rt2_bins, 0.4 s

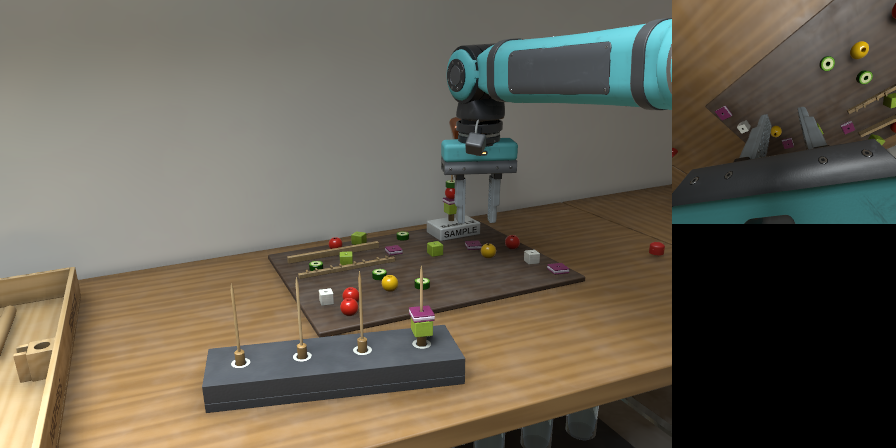R 714 223 117, 0 0 -100, 10 100 0, 39. Base. Camera -182 475 419, 95 -3 -32, -4 -100 -5

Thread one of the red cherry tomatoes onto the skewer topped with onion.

0 181 81 109 127 128 116 165 128 128 128
